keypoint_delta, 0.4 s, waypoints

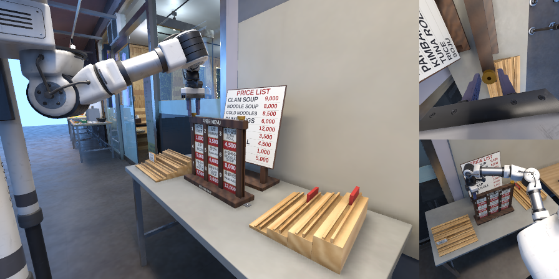R -80 49 986, 0 100 1, -77 1 -64, 38. Base. Camera 391, 0 18 98, 100 1 0

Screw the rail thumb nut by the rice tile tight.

R500500499475500519524500485 B500500500
